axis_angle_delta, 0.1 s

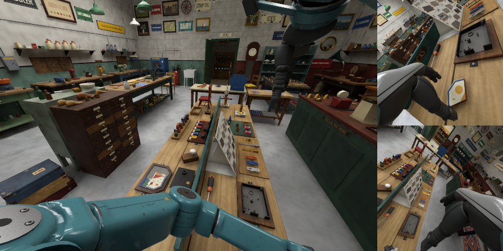R 484 46 588, 0 0 -100, 100 0 0, 96, tips 15 -12 123, 21 106 124, 4 106 125. L 401 -6 60, 0 0 -100, -50 -87 0, 88, tips 15 5 124, 22 -98 126, 4 -98 125. Base. Camera 108 50 664, 74 48 -47, 55 -84 0

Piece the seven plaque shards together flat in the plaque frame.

right position: 0.0 0.0 0.0
left position: 0.0 0.1 0.0; rotation: 0.60 0.08 0.80 0.3; gripper: 8.8; thumb: 0.0 0.0 0.0; index: 0.0 0.0 0.0; middle: 0.0 0.0 0.0
base: 0.0 0.0 0.0
